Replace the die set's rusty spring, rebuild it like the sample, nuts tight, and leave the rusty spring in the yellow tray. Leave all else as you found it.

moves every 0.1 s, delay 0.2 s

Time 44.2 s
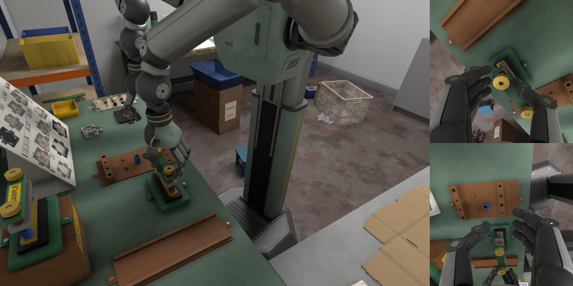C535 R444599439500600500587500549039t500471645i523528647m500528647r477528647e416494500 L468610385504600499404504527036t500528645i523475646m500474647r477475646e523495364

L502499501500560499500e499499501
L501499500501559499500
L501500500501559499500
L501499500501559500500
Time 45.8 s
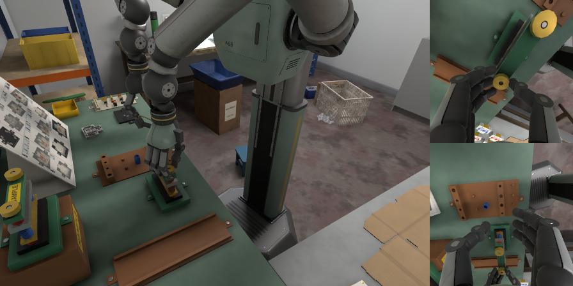C535 R444599439500600500587500549039t500471645i523528647m500528647r477528647e416494500 L468610386498600497553503585023t500520644i523485645m500479647r477487645e524489368

L499499497499443501500t500474487i500504499m500527490r500504499
L500499495499440501500t500480491i500498502m500523493r500498502
L501499495499440501500t500485494i500495503m500521494r500495503
L502499496500440500500t500489496i500493504m500518495r500493504
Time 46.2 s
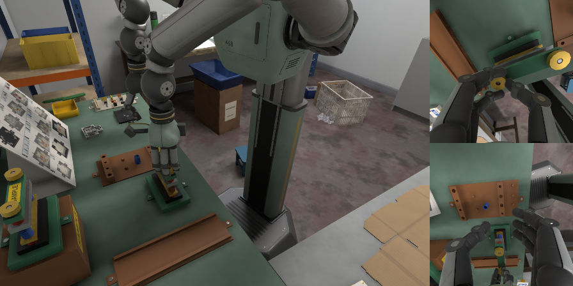C535 R444599440500600500587500549039t500471645i523528647m500528647r477528647e416494500 L467610387500600497486503599021t500515642i523498640m500476648r477500640e524495364

L503499497500440500500t500492497i500493503m500516496r500493503
L504499498499440500500t500494498i500493502m500514496r500493502
L504500499499440500500t500496499i500494502m500512497r500494502
L503500500500440501500m500513496e504509494
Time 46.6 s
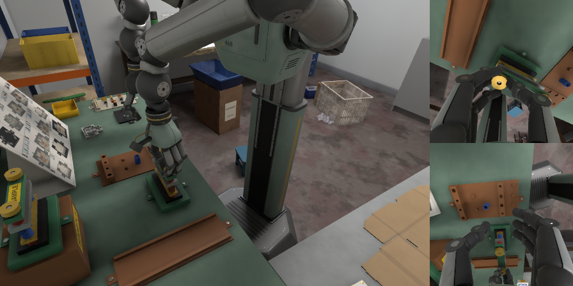C535 R443599439500600500587500549039t500471645i523528647m500528647r477528647e416494500 L467610386503600498414503551023t500517644i523491644m500477648r477493643e524501360

L503500500500440501500t500493498i500499501m500513496r500499501
L503500501500440500500t500492497m500514496
L502500501500441500500m500512496e503514494
L502500501500441500500
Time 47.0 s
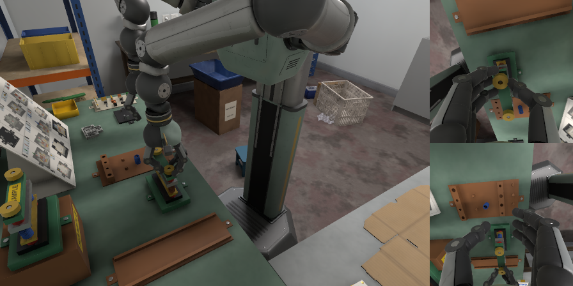C535 R444599439500600500587500549039t500471645i523528647m500528647r477528647e416494500 L468610385503600501407503464023t500520645i523487645m500479647r477489645e526506357

L502500501500442500500e503508496
L502500502500441500500
L501500502499441500500e501501499
L501500502500441501500e502500499
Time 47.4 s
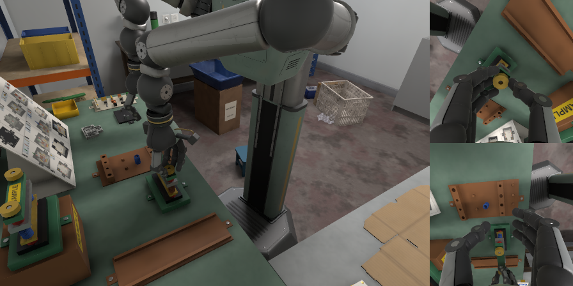C535 R444599439500600500587500549039t500471645i523528647m500528647r477528647e416494500 L468610385501600503469504405023t500520644i523487645m500479647r477489645e529510354

L501500502500441501500t500490496i500501499m500512496
L500500502500441501500t500489496r500501499e501507498
L500500502500441500500e499499501
L500500502500441501500t500488496m500513496
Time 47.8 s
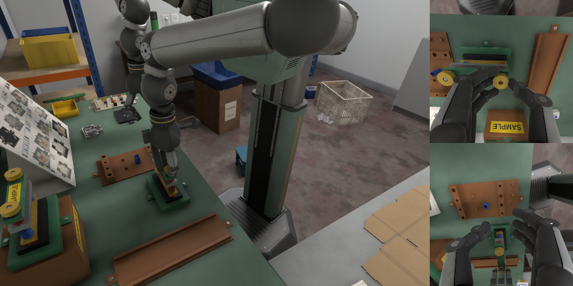C535 R444599439500600500587500549039t500471645i523528647m500528647r477528647e416494500 L468610385498600503555503417023t500520644i523488645m500480647r477489645e531512353

L500500502499440501500t500486495i500501499m500514495r500501499e498499501
L499500502500441501500i500502499m500515495r500502499e496497503
L499500502500441501500t500486495
L499500501500442501500t500488496i500501500m500513496r500501500e495500503
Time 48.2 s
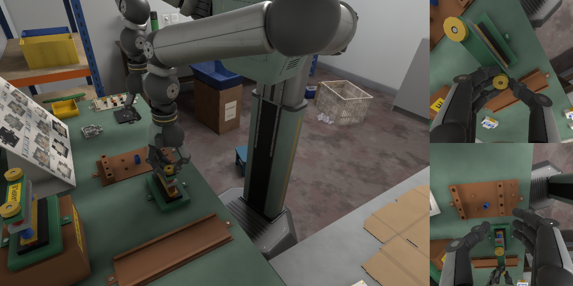C535 R444598439500600500587500549039t500471645i523528647m500528647r477528647e416494500 L468610385497600500599503490022t500519644i523489644m500479647r477491644e531512353

L499500500500456500500t500495498m500506498
L499500500499476500500t500501500i500499500m500499500r500499500e495498503
L499500500499493501500i500498500r500498500
L499500500500507501500t500501500m500499500
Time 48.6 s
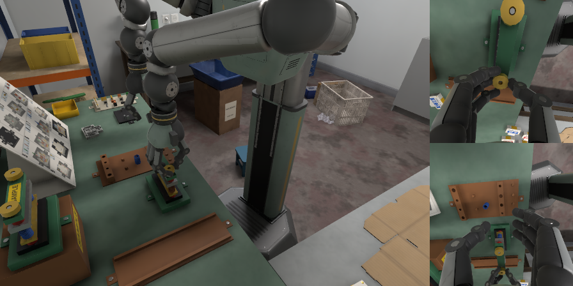C535 R444599439500600500587500549039t500471645i523528647m500528647r477528647e416494500 L468610386498600498581503559023t500520644i523490644m500479647r477492644e530511353

L500499500500528500500i500497500m500499500r500497500
L501499500500547500500t500502500i500497501m500498500r500497501e501491502
L501499500500557499500t500505500i500491501m500495500r500491501
L501499499500559499500t500506500i500490502r500488502
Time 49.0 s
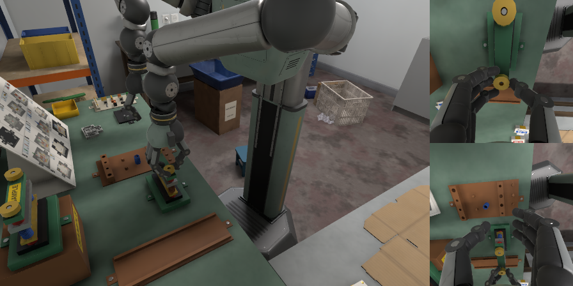C535 R444599439500600500587500549039t500471645i523528647m500528647r477528647e416494500 L468610386497600499593504537027t500523645i523488644m500478647r477490643e529511354

L501500500501559500500i500490502m500498499r500489502e499488505
L501500500501559500500t500502500r500492501
L501498501500559500500t500499500i500496501r500495501
L501499501500560499500t500499500
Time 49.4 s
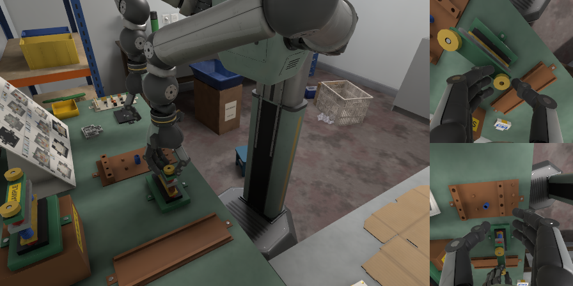C535 R444599439500600500587500549039t500471645i523528647m500528647r477528647e416494500 L468610385497600502587504451036t500528645i523478646m500474647r477478646e530505355

L501499500500559499500e493488509
L500500500501559500500
L500499500501559500500e492486512
L501499500500558499500
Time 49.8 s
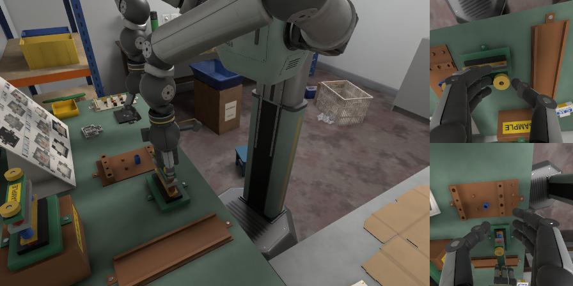C535 R444599439500600500587500549039t500471645i523528647m500528647r477528647e416494500 L468610385500600503516503401035t500527645i523475646m500474646r477475646e528500358

L501499501500559500500
L501500501500559500500
L501499501500559500500e494497506
L501499501500559500500e496503501
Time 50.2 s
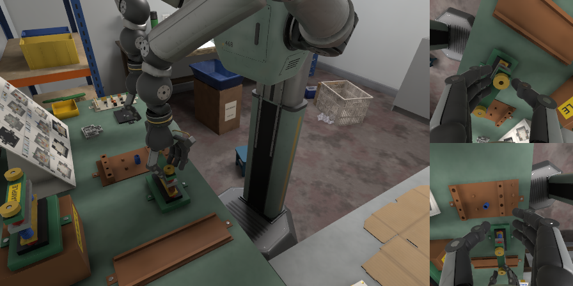C535 R444599439500600500587500549039t500471645i523528647m500528647r477528647e416494500 L468610386502600503433504425035t500527645i523475646m500474646r477475646e525495363

L502499500501559499500e497507498
L502499500500558499500e497506499
L501500501500558500500e498503500
L501499501501559500500e499503499
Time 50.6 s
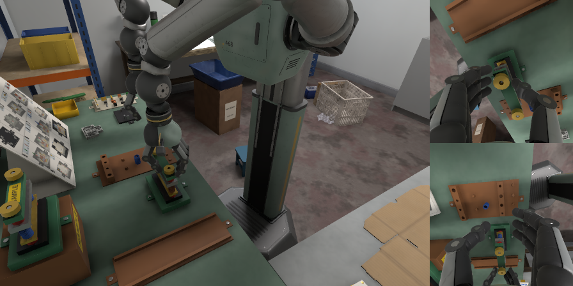C535 R444599439500600500587500549039t500471645i523528647m500528647r477528647e416494500 L468610385504600500400504505035t500527645i523475646m500474646r477475646e524494364

L501499501501559499500
L501500500500559500500
L501499501500559500500e499493505
L501499501500560500500e502500499
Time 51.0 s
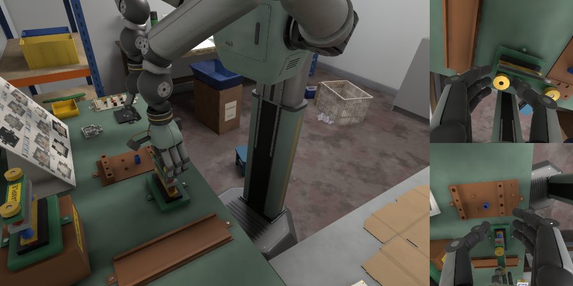C535 R444599439500600500587500549039t500471645i523528647m500528647r477528647e416494500 L468610386502600498441503581035t500527645i523475646m500474646r477475646e523494365

L502499500500560499500
L502499500501557499500i500501500m500501500
L501499500501542500500t500496500i500504500m500504500r500504500
L501500501500524500500
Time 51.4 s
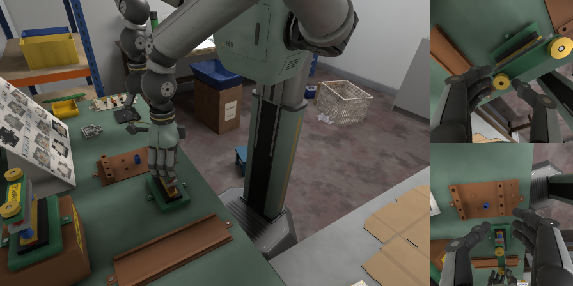C535 R444599439500600500587500549039t500471645i523528647m500528647r477528647e416494500 L468610386499600496527504596035t500527645i523475646m500474646r477475646e524492366

L501499500500511500500t500496500i500505500m500504500r500504500
Lt500496500i500505500m500504500r500504500
Lt500496500m500504500r500504500
Lt500501500i500503500m500500501r500504500
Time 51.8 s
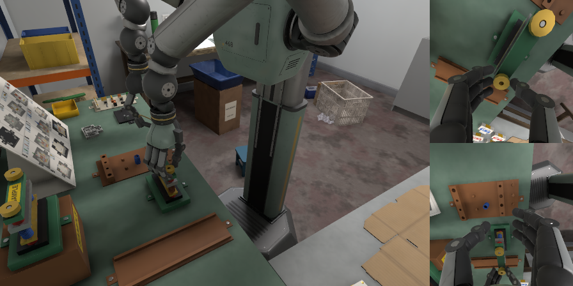C535 R444599439500600500587500549039t500471645i523528647m500528647r477528647e416494500 L468610386498600497557503582028t500524645i523479646m500478646r477479646e524489367

Lt500489496i500505498m500506498r500504498
L501500501500496500500t500474488i500512495m500514495r500511496
L501500501500489500500t500462479i500518492m500521491r500517493
L500499500499472501500t500465480m500522491
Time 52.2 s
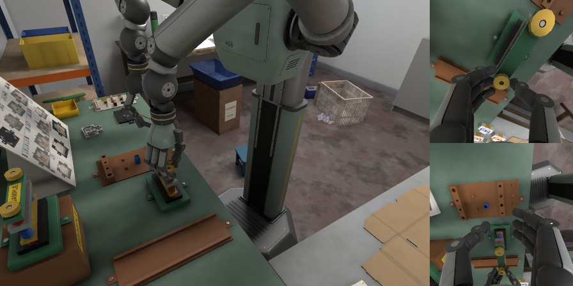C535 R444599439500600500587500549039t500471645i523528647m500528647r477528647e416494500 L468610386498600497556503583025t500522644i523485645m500479647r477483645e524489367

L499498498499453501500t500469483i500509497m500526491
L498498496499442501500t500475487i500502501r500502500e502522485
L499498495500440501500t500480490i500498502m500523493r500498502
L500498495500440501500t500484493i500495503m500521494r500495503
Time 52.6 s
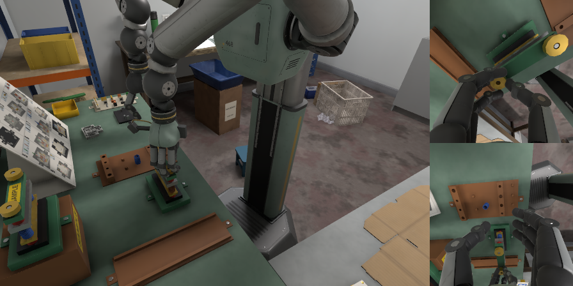C535 R444598440500600500587500549039t500471645i523528647m500528647r477528647e416494500 L468610387500600497509503600022t500515642i523500639m500475647r477499639e524492366

L501498496499440500500t500487495i500494503m500518495r500494503
L502499496499440500500t500490497i500493503m500516496r500494503
L503499497499440501500t500492497i500494502m500514496r500494502
L503499498499440501500t500494498i500495502m500513497r500495502e502509495
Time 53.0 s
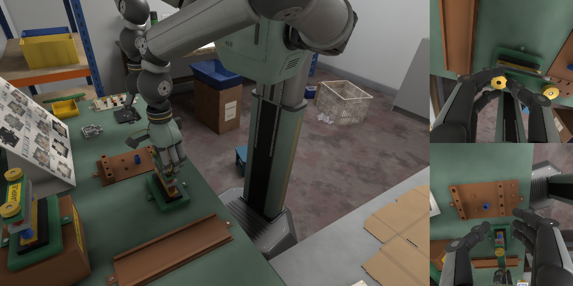C535 R443599440500600500587500549039t500471645i523528647m500528647r477528647e416494500 L467610386503600498428504569023t500516643i523496642m500476647r477494642e524501361

L503499498500439500500t500495498i500496501m500512496r500496501
L503499499500440500500t500494498m500514496r500497501e503511494
L503500500500441500500t500492497
L503500500500440500500t500489496i500501500m500514496r500501500
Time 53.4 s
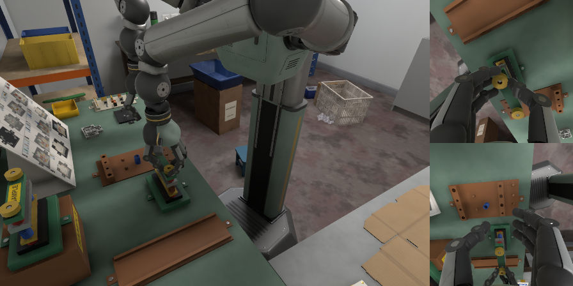C535 R444599439500600500587500549039t500471645i523528647m500528647r477528647e416494500 L467610386503600501401504486024t500519644i523490644m500478647r477488645e526505358

L502499501499440500500t500486495i500502499m500514495r500502499e504508495
L502499501499441500500i500503499m500515495r500503499
L502499502500441501500t500485495i500503499r500503499e504500498
L502499502500440501500t500486495i500502500
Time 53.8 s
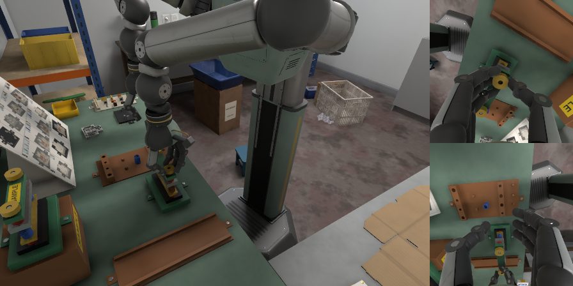C535 R444599439500600500587500549039t500471645i523528647m500528647r477528647e416494500 L468610385502600503448503414023t500519644i523490644m500478647r477489644e528510355

L502499502500441501500r500501500e503507497
L501500502500441501500t500489496i500499500r500499500e502503498
L500499503500441501500t500490497i500498501m500512496r500498501e500499500
L500499503500441500500t500491497
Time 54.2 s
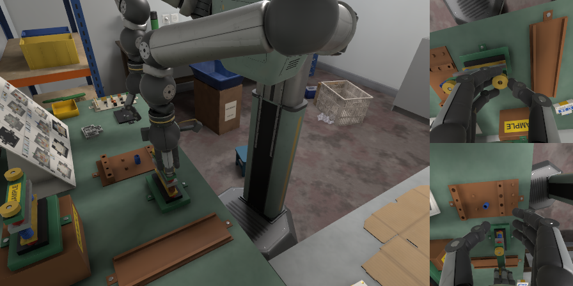C535 R444599439500600500587500549039t500471645i523528647m500528647r477528647e416494500 L468610385499600503535503406023t500519644i523492644m500478647r477491644e530512353

L500499503500441501500i500498501m500513496r500498501e498502501
L500499502500440501500t500492498e498498502
L499499502500440501500m500512496e498500501
L499499502500441501500t500493498i500499500r500499500e496497503
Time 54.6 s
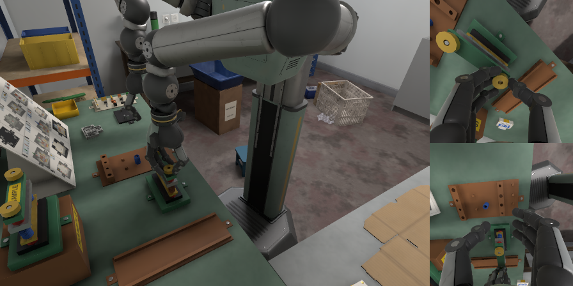C535 R444599439500600500587500549039t500471645i523528647m500528647r477528647e416494500 L468610385497600501595503468023t500519645i523491645m500478647r477489645e531512353

L499499502499442501500
L499499501499456501500t500493498i500498501m500511497r500498501e495503502
L499499501500476501500
L500499500500489501500t500492497i500499500r500499500
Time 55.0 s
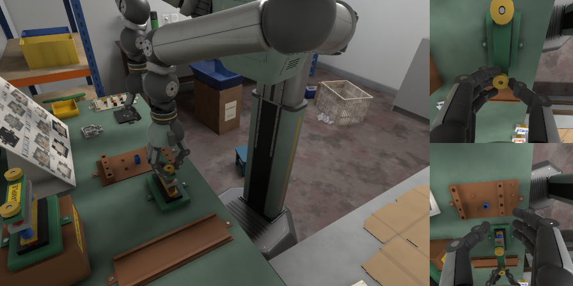C535 R444599439500600500587500549039t500471645i523528647m500528647r477528647e416494500 L468609386497600498586503551023t500520645i523490645m500479647r477488645e530511353

L500498500
L500496500500500500500
L500495500m500511496
L500492500t500490497i500501500m500512496r500501500
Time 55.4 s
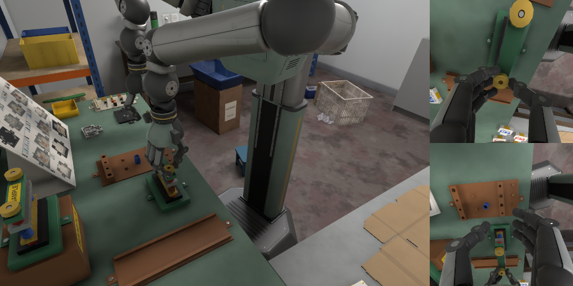C535 R444599439500600500587500549039t500471645i523528647m500528647r477528647e416494500 L468609386497600498577503564023t500520645i523489645m500479647r477487645e530512353

L500488500t500489497i500502500r500502500e501487503
L500488501t500488496e500484505
L501490501t500489497m500514496e500487504
Lt500492497m500512496e500493502
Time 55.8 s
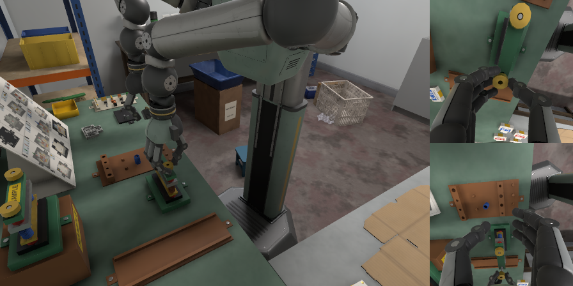C535 R444599439500600500587500549039t500471645i523528647m500528647r477528647e416494500 L468605385497600498577503564023t500519645i523490645m500478647r477488645e530509354

L501497500t500495498i500499500m500511496r500499500
Lt500497499i500498501m500510497r500498501
Lt500498499i500497501m500509498r500497501
Lt500496499m500510497
